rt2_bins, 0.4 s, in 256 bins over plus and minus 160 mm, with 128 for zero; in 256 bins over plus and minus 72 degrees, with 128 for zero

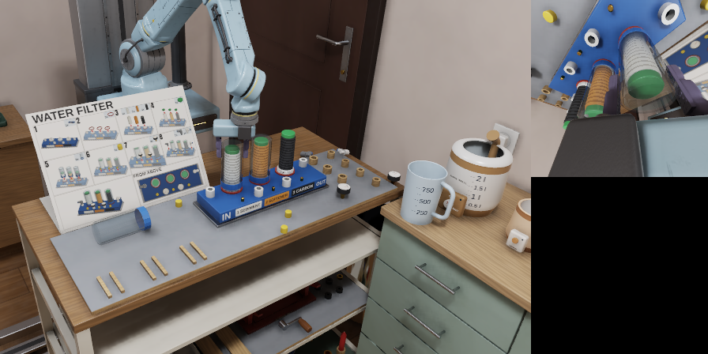R 579 42 962, -1 0 -100, -53 -85 0, 57. Base. Camera 1548 -616 1584, -69 52 -51, 58 81 5

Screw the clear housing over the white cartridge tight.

0 137 112 128 127 129 43 73 128 128 128
